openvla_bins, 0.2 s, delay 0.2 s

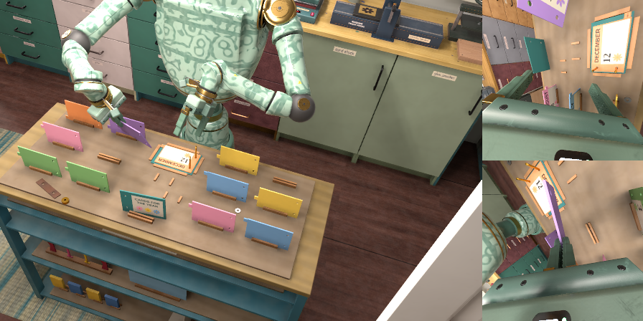R -393 -126 1412, 20 47 86, -58 77 -28, 3. L -171 -92 1404, -43 87 25, 46 -3 89, 110. Base. Camera 1166, 10 -69 -72

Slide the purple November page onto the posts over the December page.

153 135 128 151 163 134 0 117 131 131 125 144 147 255 128 128 128
